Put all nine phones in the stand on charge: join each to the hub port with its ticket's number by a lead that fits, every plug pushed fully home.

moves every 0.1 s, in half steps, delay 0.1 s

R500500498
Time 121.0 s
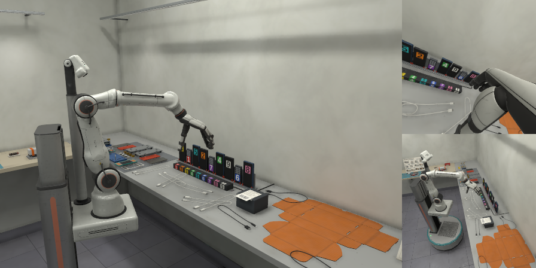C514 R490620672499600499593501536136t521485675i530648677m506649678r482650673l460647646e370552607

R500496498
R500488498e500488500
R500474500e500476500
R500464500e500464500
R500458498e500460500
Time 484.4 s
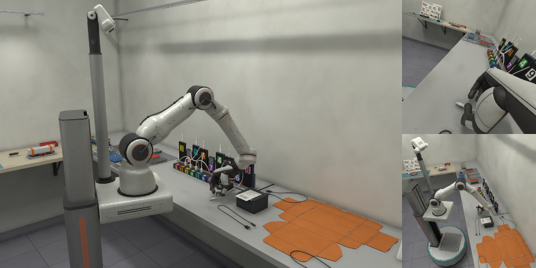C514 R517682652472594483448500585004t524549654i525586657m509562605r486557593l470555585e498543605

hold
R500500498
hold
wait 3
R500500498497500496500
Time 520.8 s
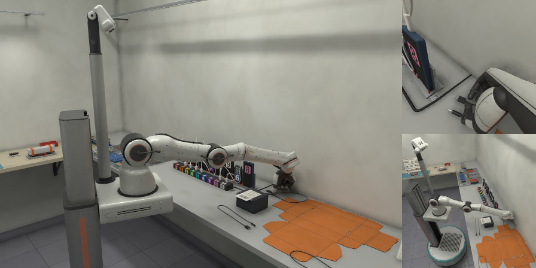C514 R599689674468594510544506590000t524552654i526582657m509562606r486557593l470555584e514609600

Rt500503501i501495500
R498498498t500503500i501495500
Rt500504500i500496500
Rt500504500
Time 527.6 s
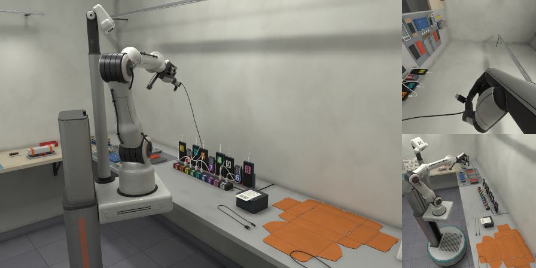C514 R465539702566555552448483584000t524556655i527573657m510564589r486561580l469560572e426509538

R407506529462480526500
R421504525464482526500
R434504520467484523500
R450504514475486520500
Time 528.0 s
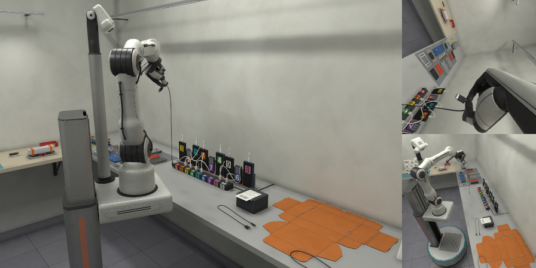C514 R445542707549577540439496580000t524556655i527573657m510564589r486561580l469560572e430504553

R463504510480488517500
R481500505488494512500
hold
Ri502492495
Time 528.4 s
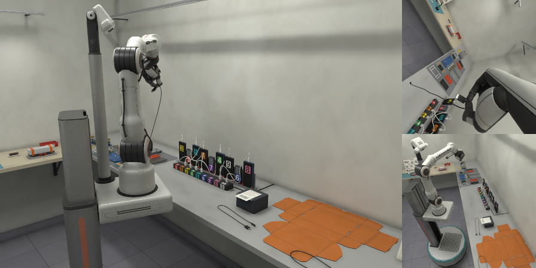C514 R437543709538586533434500575000t524556655i527573657m510564589r486561580l469560572e431503563

Rt501507497i501494497r499500499
Rt501505497i501496497
Rr499500500l501499501
R502500498m500500501r500500501
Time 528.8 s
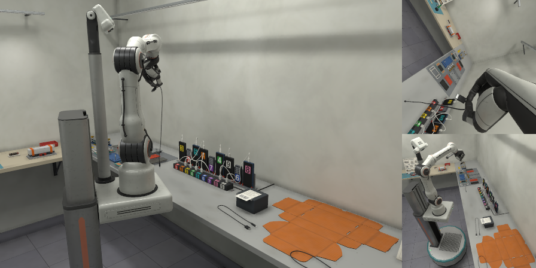C514 R438543709538586533435500576000t524556655i527574657m510564589r485561579l468560572e431503564

R506500499
hold
hold
hold
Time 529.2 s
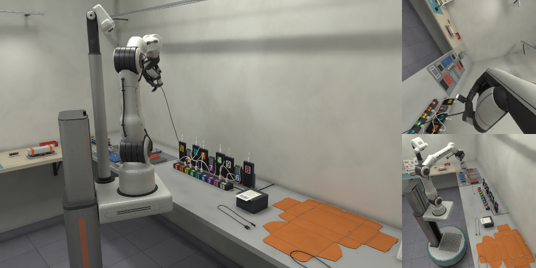C514 R438543709538587533435500576000t524556655i527574657m510564590r485561580l469559573e431503564

hold
R502518498500498498500
R502542498501496494500
R502566498502496489500
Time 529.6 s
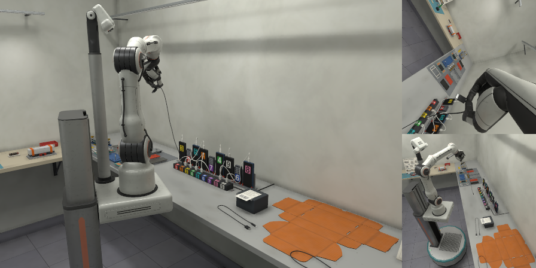C514 R438546709539586533434501575000t524556655i527574657m510564590r485561580l469559573e431503564

R502582498502496488500
R504602499504494485500i501495498
R511620504505492481500t501507497i501494497
R522628509505492481500i501493497m500500499r500500499
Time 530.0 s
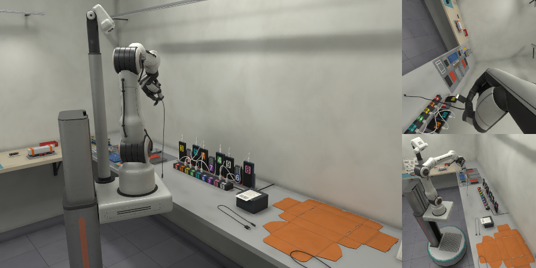C514 R439566710546581536431506573000t524556655i527574657m510564590r485561580l469559573e431503562

R534622513505496481500t501508496i501492496
R552614520507498481500t502509495i502491495
R567606530509500480500t502510495
R579598536509502482500
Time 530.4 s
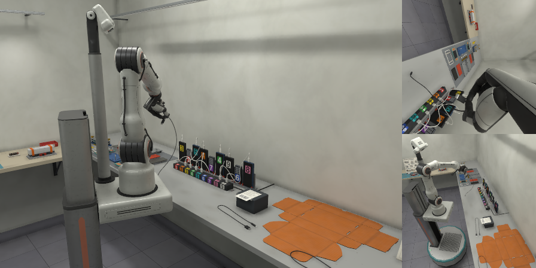C514 R449591714556572541431514571000t524556655i527574657m510564589r486561580l469559573e432503568

R583592538509502482500
R587588537509504482500
R587594537509502482500
R583596538510500484500
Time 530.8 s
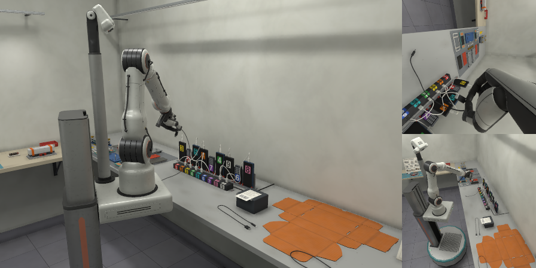C514 R467611723566562543435518574000t524556655i527574657m510564589r486561580l469559573e434504585

R577598536510498484500
R574602535510498484500
R572606533510498484500
R571610525510496484500
